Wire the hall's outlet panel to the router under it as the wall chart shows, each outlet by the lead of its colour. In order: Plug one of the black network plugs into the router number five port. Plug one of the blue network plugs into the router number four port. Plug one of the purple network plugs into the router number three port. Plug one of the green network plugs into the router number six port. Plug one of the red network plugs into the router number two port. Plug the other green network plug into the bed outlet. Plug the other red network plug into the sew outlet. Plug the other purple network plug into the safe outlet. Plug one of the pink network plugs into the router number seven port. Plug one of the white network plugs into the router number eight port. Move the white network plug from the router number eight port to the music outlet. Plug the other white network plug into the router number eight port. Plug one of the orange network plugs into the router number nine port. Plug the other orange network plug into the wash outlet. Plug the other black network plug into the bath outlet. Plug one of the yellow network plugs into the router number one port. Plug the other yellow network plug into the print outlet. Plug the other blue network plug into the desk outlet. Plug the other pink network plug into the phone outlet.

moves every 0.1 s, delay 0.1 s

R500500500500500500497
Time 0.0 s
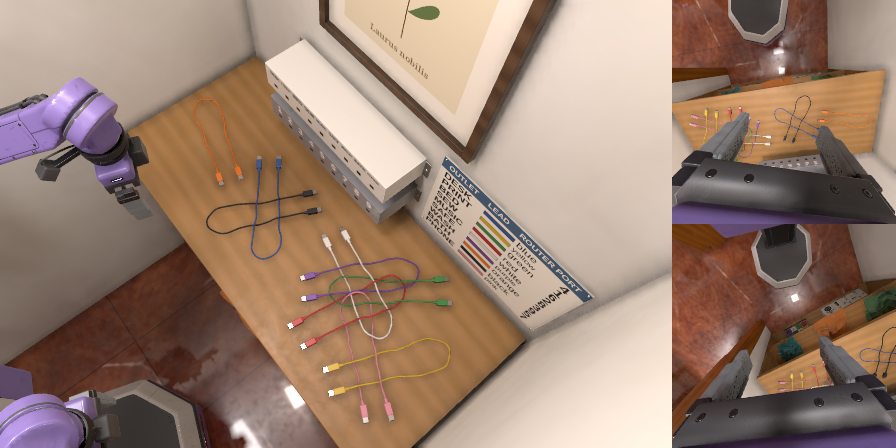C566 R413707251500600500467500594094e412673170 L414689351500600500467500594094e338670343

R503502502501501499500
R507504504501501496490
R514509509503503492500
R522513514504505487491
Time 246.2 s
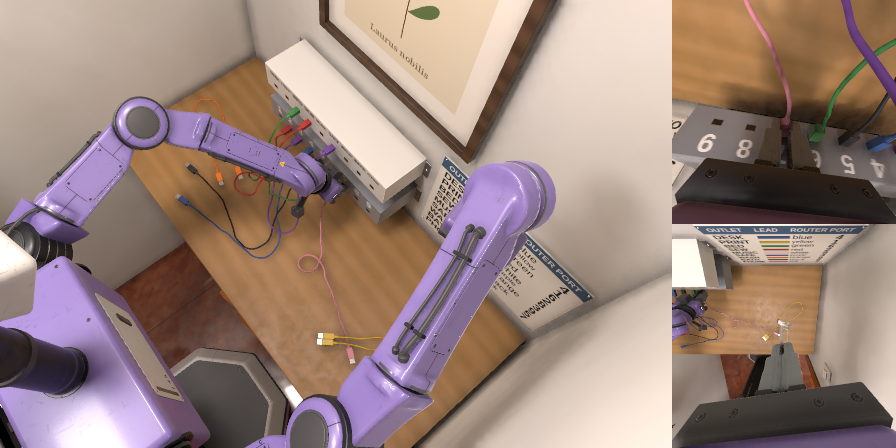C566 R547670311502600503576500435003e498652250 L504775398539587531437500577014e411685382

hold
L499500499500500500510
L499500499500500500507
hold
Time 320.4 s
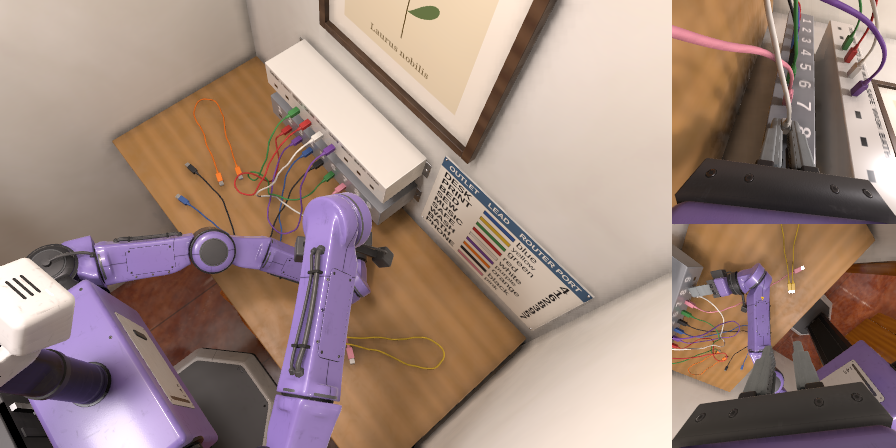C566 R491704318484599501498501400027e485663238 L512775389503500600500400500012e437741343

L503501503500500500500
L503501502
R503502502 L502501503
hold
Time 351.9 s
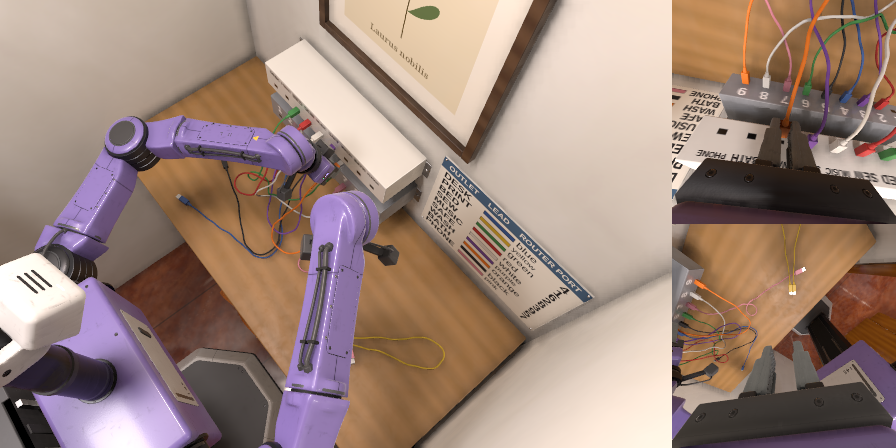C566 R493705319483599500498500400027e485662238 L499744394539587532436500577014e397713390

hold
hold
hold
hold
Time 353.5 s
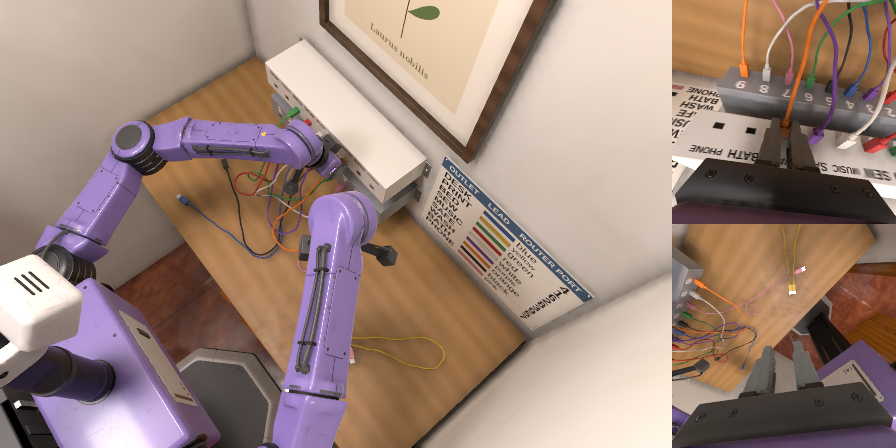C566 R492705319483599501498500400027e485663238 L503744397539587531437500578014e401714389

L512500510
L509501508
L505501505501500498500
L500501501500500499500
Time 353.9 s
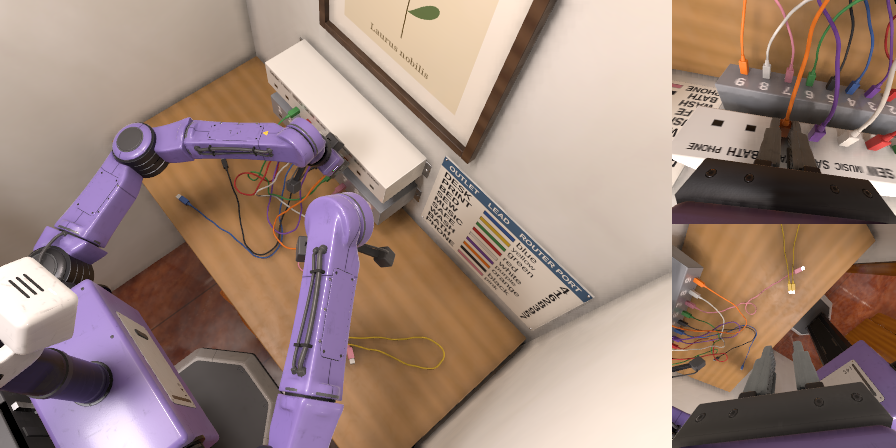C566 R492705318483599501498500400027e485663238 L504744398539587532437500578014e402714388

L498501499
L497501498500500500500
Le499504501
hold
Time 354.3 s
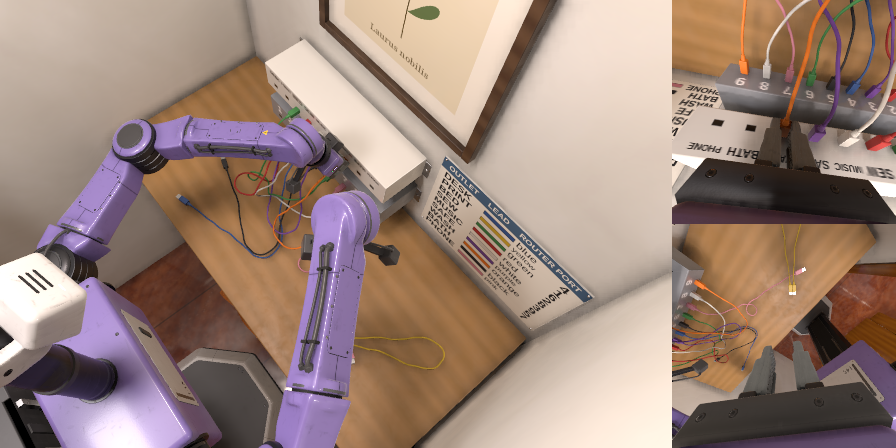C566 R493705319483598500498500400027e485663238 L504744398539586532437500578014e401713389

hold
hold
L498500498499500501509
hold
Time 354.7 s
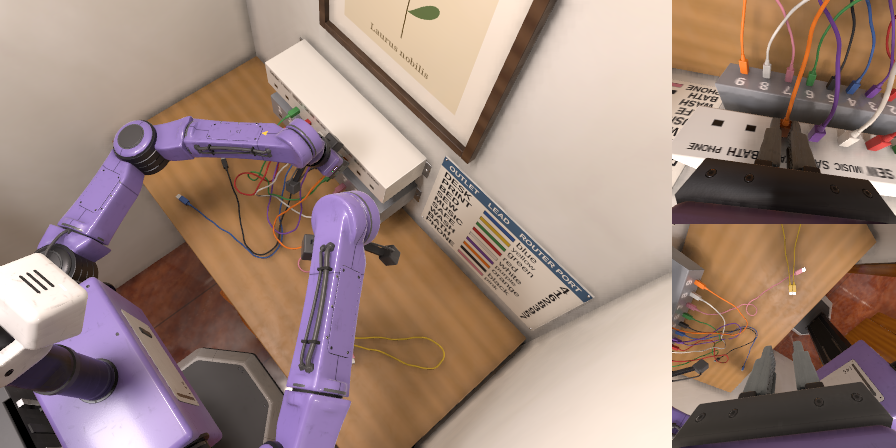C566 R493705319483598500498500400027e485663238 L504744398539586532437500578014e401714389

L498500498500500501512
L498500498500500500500
L499498499
L497495498
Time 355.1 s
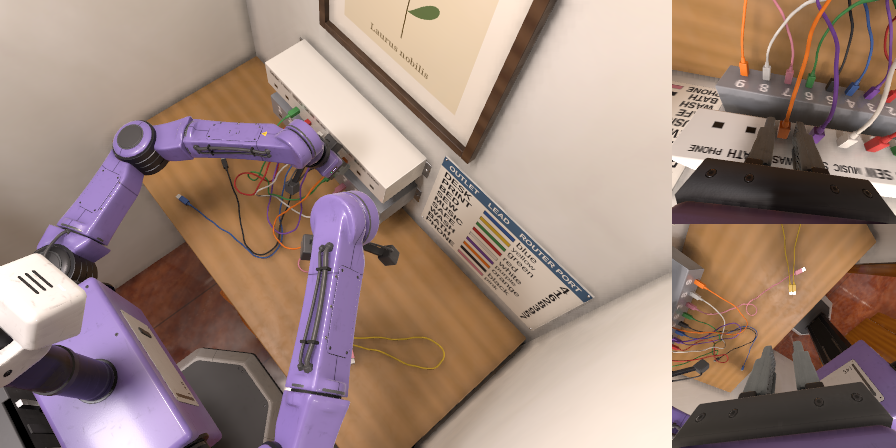C566 R493705319483599500498500400027e485663238 L503744397539586532437500578027e400714389

L494489496
L488480490
L481473485
L471472486500497500500e482486505
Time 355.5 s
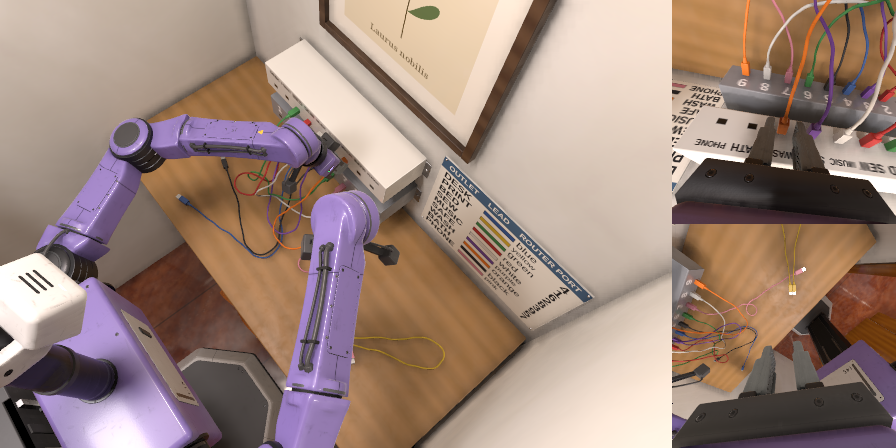C566 R493705319483598500498500400027e485663238 L501741396539586532437500578027e399712389

L462477493500494501494e475488507
L454489506500488501500e467492509
L447501519499483501493e460497510
L442511528499480501500e455502510
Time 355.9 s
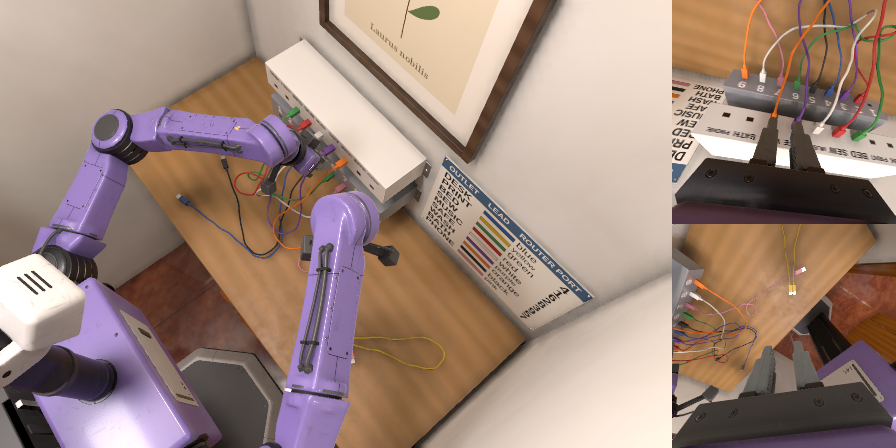C566 R493705319483598501498500400027e485663238 L489732393537586534432500574021e390708392

L440514532500478500495e453504508
L440515533500477501500e454504505
L439515533500477501497e454508503
L439515533499477501500
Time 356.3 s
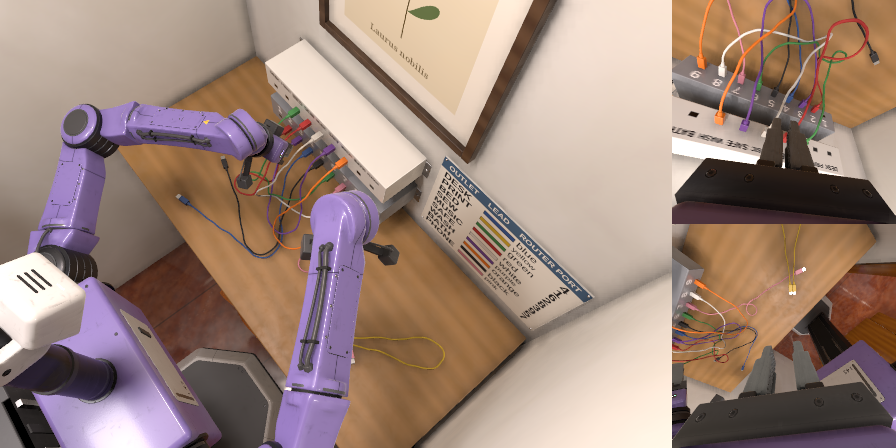C566 R493705319483599500498500400027e485662238 L469736404528586542416501554011e374709395

L439516533500477501500
L439517533500477501500
L439518533500478501500
L441521531500478500500
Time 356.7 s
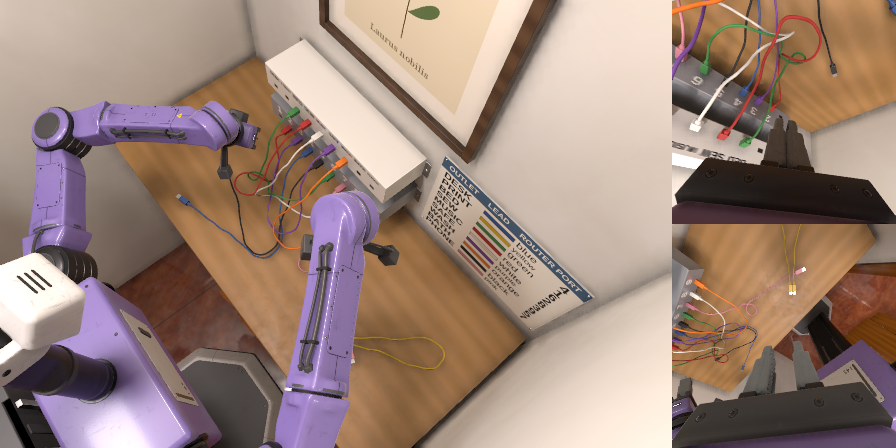C566 R493705319483599500498500400027e485662238 L448742416515586548404500529005e358712395

L445525529500479500504
L453535524500482501504
L463544519500486501500
L475553513500491501500
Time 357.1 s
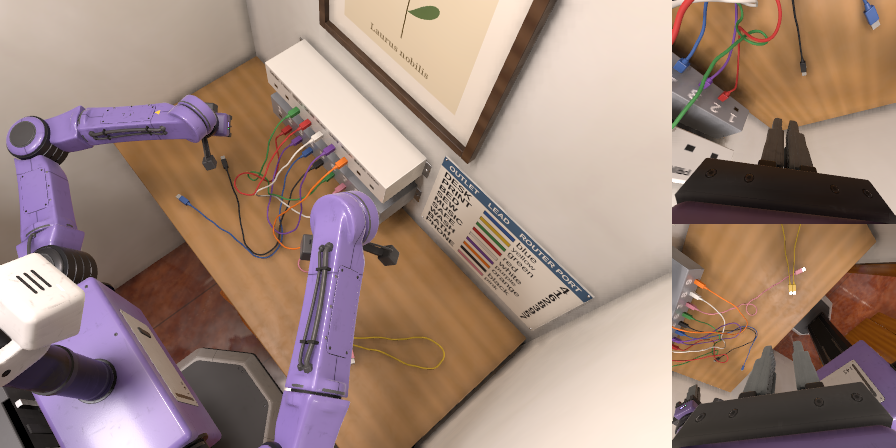C566 R493705319483599501498500400027e485662238 L429750426503586550400501505009e345716392

L485557508500494500500
L492557504e495513499
L495554501e499512501
L498550500500500500503e501510501
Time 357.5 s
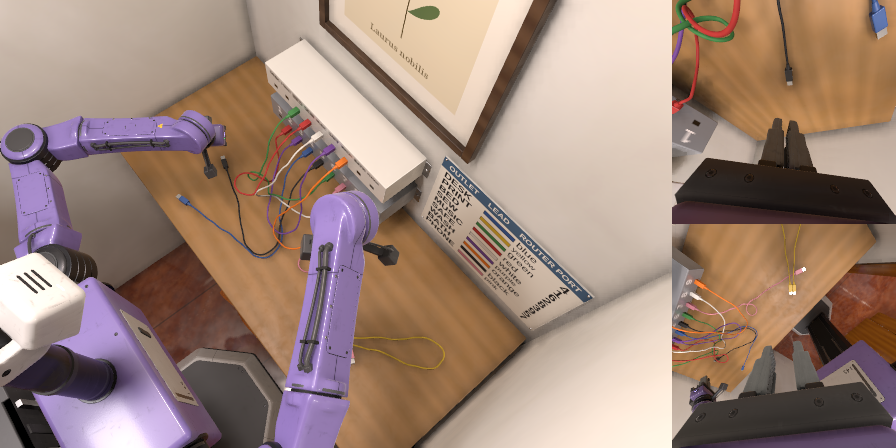C566 R493705319483599501498500400027e485663238 L422770430498587550400500495009e340721390

L499545500500500500503e503507501
L500535499500500500497e504505501
L500523499e503505500
L500512499
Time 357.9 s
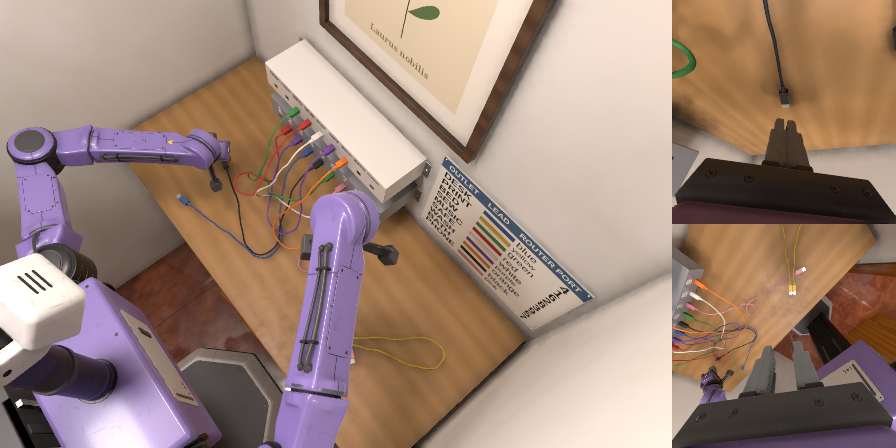C566 R493705319483599500498500400027e485663238 L421786431497587550400500495003e341724391

L500506500
hold
hold
hold
